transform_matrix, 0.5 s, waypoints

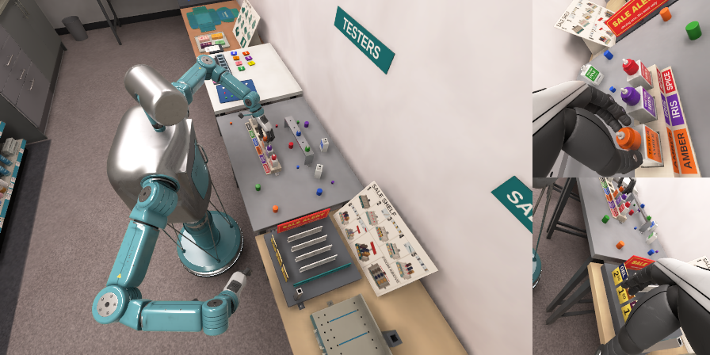R 280 -484 188, 0 0 -100, 51 86 0, 96, tips 15 -12 123, 21 106 124, 4 106 125. L 443 301 98, 0 1 -100, -67 74 0, 35, tips 15 -22 124, 24 -72 126, 7 -72 125. Base. Camera 380 -660 1114, 3 56 -83, 100 -9 -2
right matrix: -0.863 0.505 0.000 0.280 0.505 0.863 -0.001 -0.484 0.000 -0.001 -1.000 0.188; gripper: 0.096; thumb: 0.015 -0.012 0.123; index: 0.021 0.106 0.124; middle: 0.004 0.106 0.125
left matrix: -0.744 -0.669 0.002 0.443 -0.669 0.744 0.007 0.301 -0.006 0.004 -1.000 0.098; gripper: 0.035; thumb: 0.015 -0.022 0.124; index: 0.024 -0.072 0.126; middle: 0.007 -0.072 0.125
base: 0.000 0.000 0.000

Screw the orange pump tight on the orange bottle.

right matrix: -0.862 0.506 0.000 0.280 0.506 0.862 0.000 -0.484 0.000 0.000 -1.000 0.188
left matrix: -0.155 -0.988 -0.003 0.441 -0.988 0.155 0.004 0.300 -0.003 0.003 -1.000 0.098; gripper: 0.036
